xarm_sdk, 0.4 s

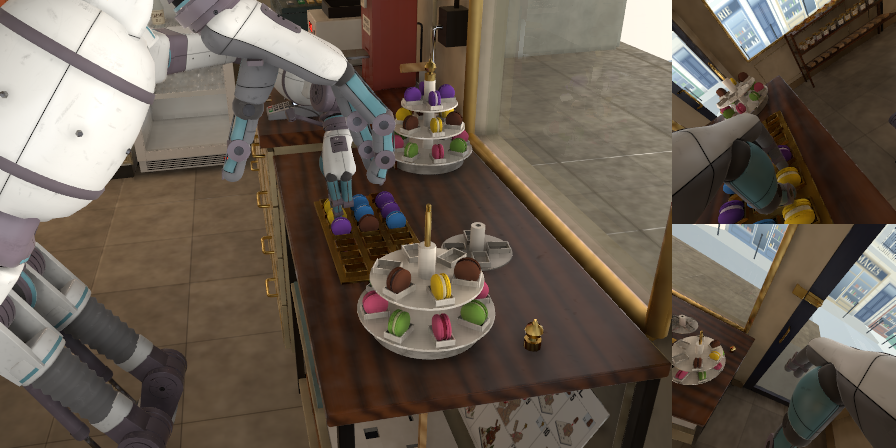R 504 -547 1302, -1 0 -100, 100 1 -1, 119, tips 21 -14 152, 30 130 154, 6 130 155. L 539 128 905, 0 0 -100, -16 99 0, 10, tips 21 -36 153, 23 -79 155, 9 -54 93. Base. Camera 532 -1166 1563, 0 88 -47, 100 -2 -4
right.set_servo_cartesian([503.6, -547.4, 1302.3, -179.6, -0.1, 90.5])
right.set_gripper_position(850)
right.move_thumb(21.3, -13.6, 151.9)
right.move_index(29.9, 129.6, 153.6)
right.move_middle(5.8, 130.3, 154.5)
left.set_servo_cartesian([538.8, 128.1, 905.2, 180.0, -0.1, -170.9])
left.set_gripper_position(71)
left.move_thumb(21.3, -36.3, 153.5)
left.move_index(23.4, -79.1, 155.5)
left.move_middle(8.6, -54.2, 92.6)
base.move(0.0, 0.0, 0.0)

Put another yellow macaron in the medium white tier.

right.set_servo_cartesian([503.4, -547.5, 1302.4, -179.6, -0.1, 90.5])
right.move_thumb(21.2, -13.5, 151.9)
right.move_index(30.0, 129.5, 153.6)
right.move_middle(5.7, 130.2, 154.5)
left.set_servo_cartesian([538.6, 128.0, 905.4, 180.0, -0.1, -170.9])
left.set_gripper_position(0)
left.move_thumb(22.2, -42.8, 151.8)
left.move_index(24.4, -70.4, 152.9)
left.move_middle(8.6, -54.3, 88.6)
